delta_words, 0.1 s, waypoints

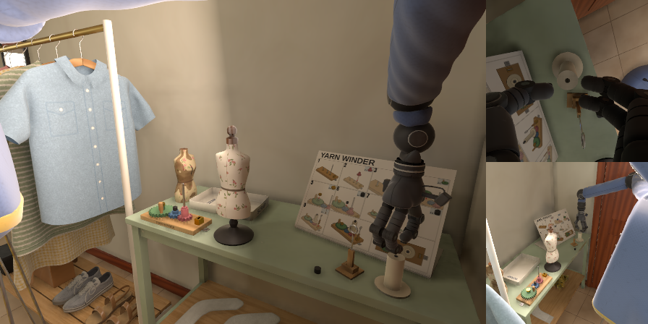R 369 351 584, 0 100 1, -85 1 -53, 36, tips 0 -30 159, 15 28 160, -15 28 160. Base. Camera 469, 0 24 97, 100 1 0

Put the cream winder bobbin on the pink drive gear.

R down 4 open 1t500497500i500503500m500503500 B500500501
